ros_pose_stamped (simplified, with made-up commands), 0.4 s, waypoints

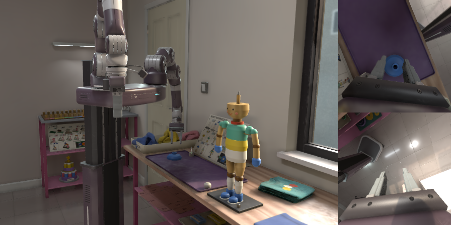R 304 -391 448, 1 0 -100, 68 -73 0, 45. L 16 492 120, 20 -37 -91, -89 -46 0, 46. Base. Camera 988 -1162 606, -52 84 -15, 85 53 1
right_pose: {position: {x: 0.3036, y: -0.3915, z: 0.4479}, orientation: {x: -0.931, y: -0.365, z: -0.003, w: 0.000}}
right_gripper: {position: 0.0448}
left_pose: {position: {x: 0.0156, y: 0.4915, z: 0.1198}, orientation: {x: 0.833, y: -0.509, z: 0.185, w: 0.110}}
left_gripper: {position: 0.0465}
base: {forward: 0.0000, left: 0.0000, turn_left: 0.000}

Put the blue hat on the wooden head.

right_pose: {position: {x: 0.3038, y: -0.3917, z: 0.4478}, orientation: {x: -0.929, y: -0.369, z: -0.002, w: -0.002}}
left_pose: {position: {x: -0.0063, y: 0.5064, z: 0.0959}, orientation: {x: 0.834, y: -0.510, z: 0.178, w: 0.109}}
base: {forward: 0.0000, left: 0.0001, turn_left: 0.000}
